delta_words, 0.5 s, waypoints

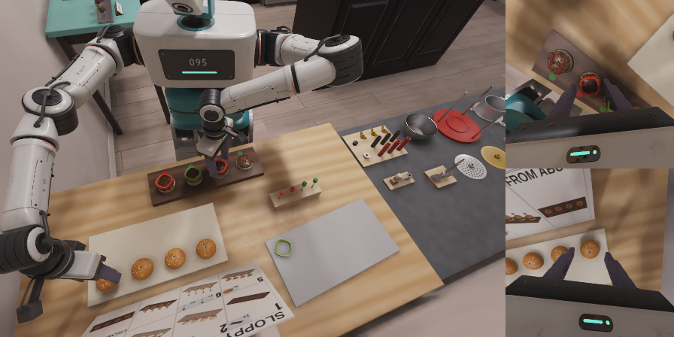R -347 671 101, 0 100 0, -100 0 4, 74. L -76 672 446, 0 100 1, -42 1 -91, 67. Base. Camera 736, 4 84 54, 100 -5 0

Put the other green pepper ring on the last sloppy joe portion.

L right 25 up 25 near 30 ccw 1 B500500500
